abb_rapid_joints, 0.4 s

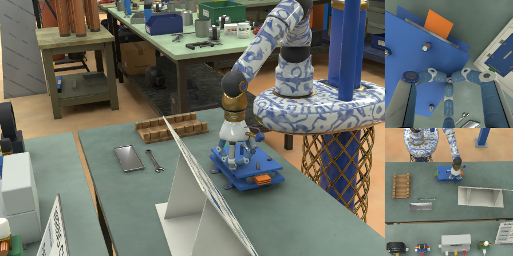R joints -63 50 -32 88 -148 -50 -158, 460 348 65, 2 1 -100, 100 -6 2, 12, tips 0 -13 133, 13 7 133, -13 7 133. Torso joints 594. Base. Camera 969 1516 703, -29 -88 -37, -94 33 -5
MoveAbsJ [-62.7,50.1,-32.4,88.5,-147.7,-49.6,-158.0], vmax, fine, tool0;
g_MoveTo 12.5;
Set_thumb [0.0,-13.5,132.8];
Set_index [12.5,7.3,133.2];
Set_middle [-12.8,7.2,132.8];
Set_torso [593.5];
Set_base [0.0,0.0,0.0];

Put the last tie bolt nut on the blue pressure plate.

MoveAbsJ [-60.8,49.7,-29.7,87.7,-150.5,-49.6,-168.6], vmax, fine, tool0;
g_MoveTo 0.0;
Set_thumb [0.0,-7.5,131.4];
Set_index [8.7,4.9,130.7];
Set_middle [-9.3,5.7,130.8];
